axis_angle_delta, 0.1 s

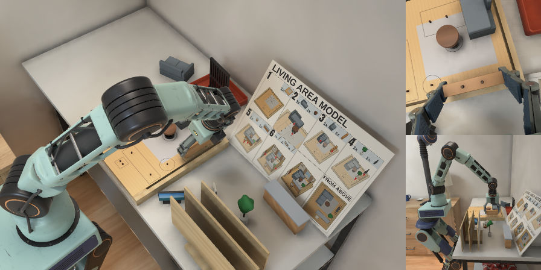R 488 -39 75, 4 37 -93, 100 -10 0, 99. Base. Camera -66 -618 1143, 43 43 -79, 72 -70 1

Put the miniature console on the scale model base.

position: -0.1 -0.1 -0.4; gripper: 8.9
base: 0.0 0.0 0.0
